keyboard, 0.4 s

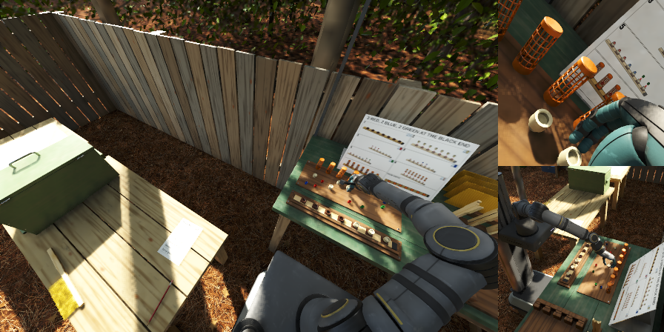R 493 695 439, 2 100 3, 52 -4 85, 29, tips 12 19 104, 20 60 105, 5 60 105. Base. Camera 725, 0 77 64, 100 0 0

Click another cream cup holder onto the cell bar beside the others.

> x9 thumb 0 5 0 index 0 -5 0 middle 0 -5 0
